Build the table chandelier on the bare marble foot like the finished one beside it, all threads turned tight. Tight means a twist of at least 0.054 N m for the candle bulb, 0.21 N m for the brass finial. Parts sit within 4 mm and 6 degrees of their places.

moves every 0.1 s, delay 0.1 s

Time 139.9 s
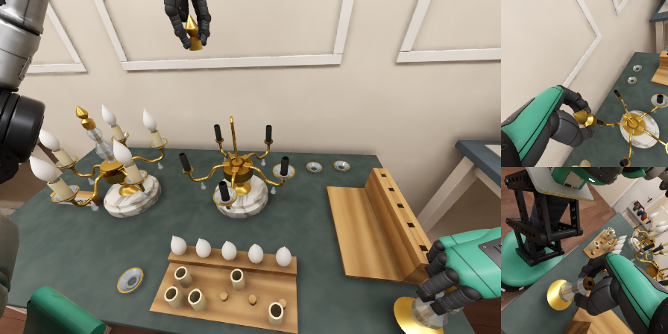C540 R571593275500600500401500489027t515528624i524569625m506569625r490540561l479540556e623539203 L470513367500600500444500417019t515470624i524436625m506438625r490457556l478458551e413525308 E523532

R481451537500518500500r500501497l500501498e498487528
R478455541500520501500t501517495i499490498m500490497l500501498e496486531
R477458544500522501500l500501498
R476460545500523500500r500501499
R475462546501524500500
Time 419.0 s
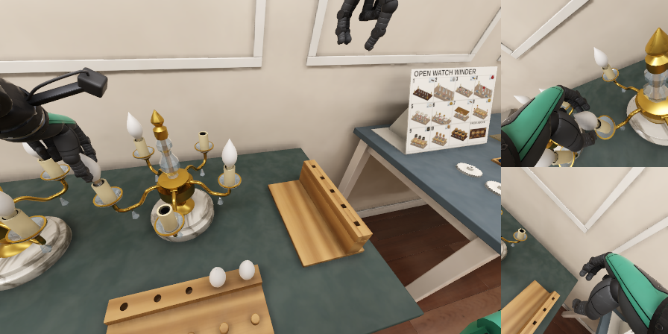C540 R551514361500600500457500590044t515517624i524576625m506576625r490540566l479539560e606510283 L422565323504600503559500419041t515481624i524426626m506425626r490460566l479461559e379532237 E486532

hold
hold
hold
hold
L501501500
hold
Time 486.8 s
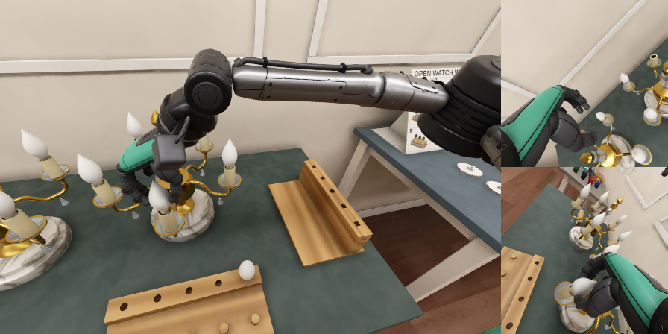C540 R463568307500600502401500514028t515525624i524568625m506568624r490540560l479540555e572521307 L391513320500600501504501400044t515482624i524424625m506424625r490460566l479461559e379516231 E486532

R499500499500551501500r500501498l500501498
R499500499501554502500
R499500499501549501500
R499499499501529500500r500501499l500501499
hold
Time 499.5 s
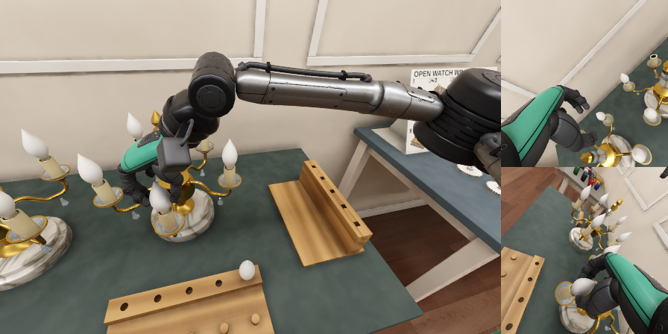C540 R463568307499600502400499504028t512526624i524568625m507569625r490543555l478542551e572526307 L391514320500600501504501400044t515482624i524424625m506424625r490460566l479461559e379516231 E486532

R500500500500497500500t500498500i499502500m500501500
R500500500500497500500t500498500i499502500m500502500
R500499500500497500500t501494500i500505500m500506500r500499501l500499501
R500491500t502491500i500509500m500510500r500499502
R500482500t503493500i500506500m500507500r500498506l501498505
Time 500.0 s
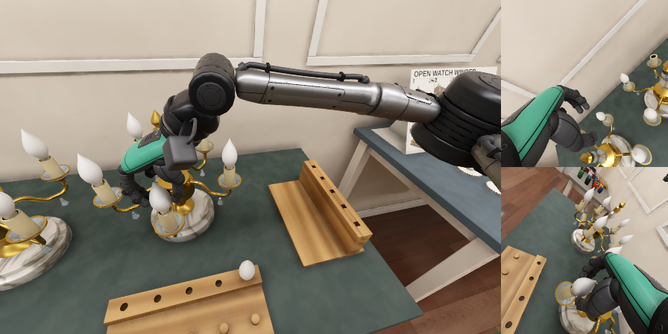C540 R463568307499600502400499499036t512522624i523572625m507572626r490543556l478542551e572527307 L391514320500600501504501400044t515482624i524424625m506424625r490460566l479461559e379516231 E486532

R500468499i500503500m500503500r500499504l501499504
R502463496500498500500r500499507l501499506
R511475481500490500500r500499505
R521498466500481499500r500499503l500499503e515505497
R530521462499476499500r500500502e522516496
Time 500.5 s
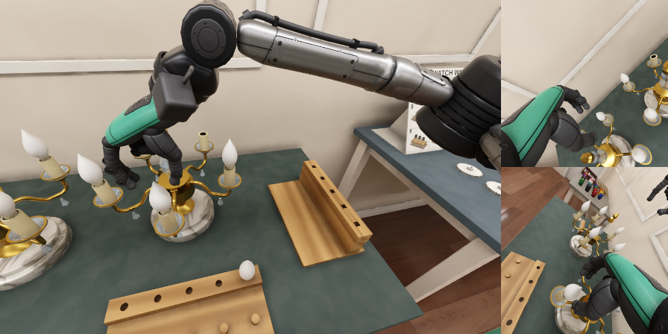C540 R465555304499600502400499493049t514515624i523578625m507579626r490541564l479539558e572523307 L391514320500600501504501400044t515482624i524424625m506424625r490460566l479461559e379516231 E486532

R533536467499474499500l500500501e525524495
R535545477499474499500e526530493
R536548485499474499500e525530491
R537549494499475499500e525529489
R537549502499477499500e522526488
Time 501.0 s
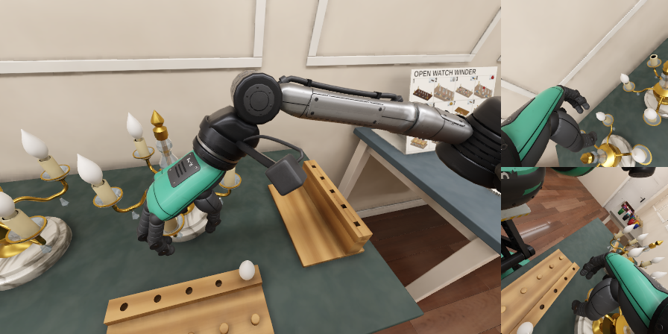C540 R481572290499600502413500451049t514515624i523578625m507579626r490541566l479539560e584534303 L391513320500600501504501400044t515482624i524424625m506424625r490460566l479461559e379516231 E486532

R537547509499479499500e518521488
R535545513499481499500
R528537513500485499500
R520528511500489499500
R512519508500493500500
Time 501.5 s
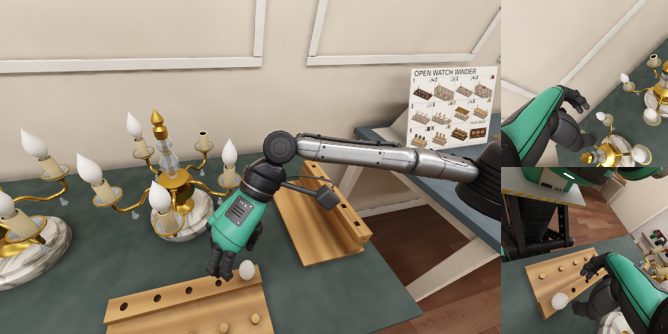C540 R498594293499600500433499425049t514515624i523578625m507579626r490541566l479539560e594545298 L391513320500600501504501400044t515482624i524424625m506424625r490460566l479461559e379516231 E486532

R507513505500496500500
R503507502
R501502501
hold
hold
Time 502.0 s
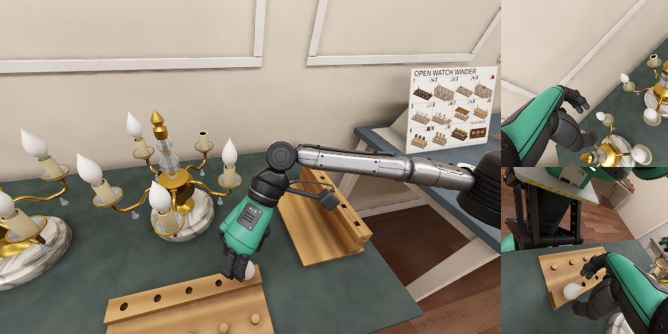C540 R503602296500600500441500420049t514515624i523578625m507579626r490541566l479539560e595548297 L391513320500600501504501400044t515482624i524424625m506424625r490460566l479461559e379516231 E486532

hold
R500507500t501503501i500497500m500497500
R500515501t501504500i500498500m500498499r500500499
R500521501t501510499i500495499m500495499r500500498l500500498
R500522501501499500500t500502500i500499500m500499500r500499500l501500500
R500518500t500507499i500496499m500496499r500500499l500500499
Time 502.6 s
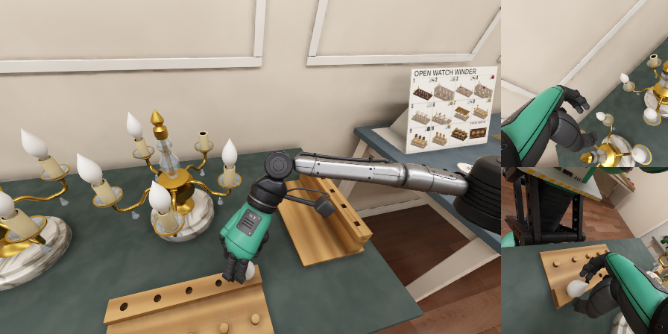C540 R503608296500600500441500420038t516522624i523574625m507575625r490540565l478539559e594550296 L391513320500600501504501400044t515482624i524424625m506424625r490460566l479461559e379516231 E486532

R500512500t499497500i500501500m500500501r500500501l500500501
R500505500
Rt500495501
hold
hold
R500500499t500506500i500495500m500494499e500496501
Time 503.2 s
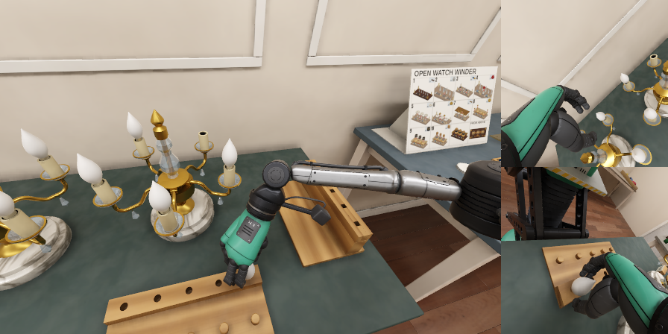C540 R503612296500600501441500419042t515518625i523575625m507575626r490540566l478539559e594552296 L391513320500600501504501400044t515482624i524424625m506424625r490460566l479461559e379516231 E486532

R501501499i500490501
Rt500506500i500494501m500494500
Rt500505500i500495500m500495500
Rt500502499m499500500
R500500500t501507498i500494498m500498498r500500499l500500499
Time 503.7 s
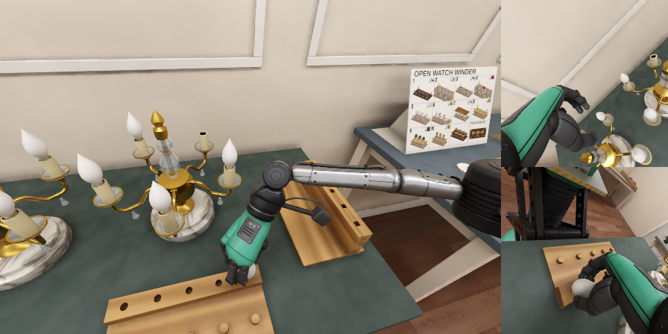C540 R503613296500600501441500419030t515524625i523569626m507569626r490540566l478539559e594551297 L391513320500600501504501400044t515482624i524424625m506424625r490460566l479461559e379516231 E486532

Rt501511497i500493498m500496498r500500497l501500497
R500498500
R500491500i499494499r500500497l501501497
R500481500500501500500r500500497
R502468502500503500500r500500497l500500498
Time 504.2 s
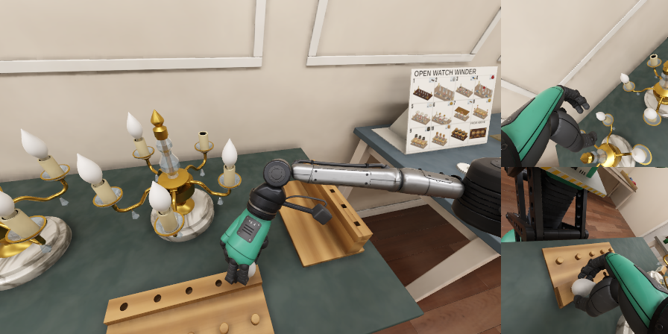C540 R503610296500600501441500419028t515525624i524568626m507568625r490540562l479540556e594550296 L391513320500600501504501400044t515482624i524424625m506424625r490460566l479461559e379516231 E486532

R506457507499507500500i499493498r500500497l500500498
R512449516499515500500
R518447524500522499500t501511498i499492498m500495499r500501497l500501498e524478485
R522448529500527499500t502513497l500501498e525476482
R524450532499529500500t502514497m499495498e524479480
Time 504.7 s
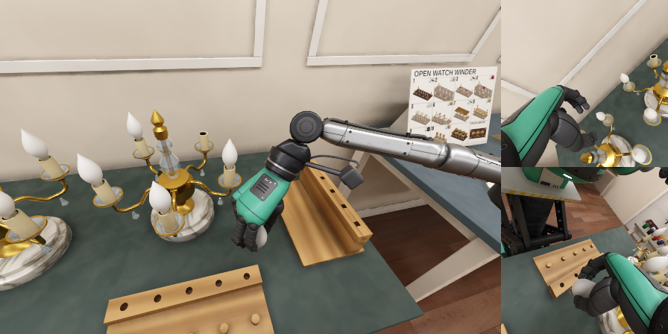C540 R509587304501600500423501436028t515524624i524567626m507568625r491541558l479540553e601543293 L391513320500600501504501400044t515482624i524424625m506424625r490460566l479461559e379516231 E486532

R525451533499530500500i498492498r499501499l500501499
R525451534499531500500l500501499
R525452534500532500500m500495499r499501499
R526453535500532500500t501512497i499492498m501496499r500501499
R526453535500532500500t501513497
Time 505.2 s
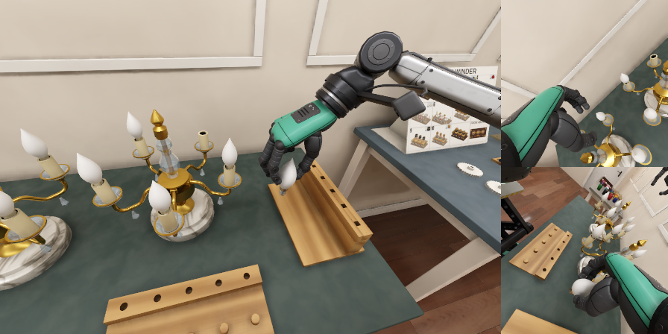C540 R522562321500600499401500486028t515525624i523567626m506568625r490542556l478542551e611534283 L391513320500600501504501400044t515482624i524424625m506424625r490460566l479461559e379516231 E486532

R527454536499533500500t501514497m500495499r500501499
R526454536499534500500
R527454537500534500500m500495498e499485501
R527455537500533499500
R527455537500533499500
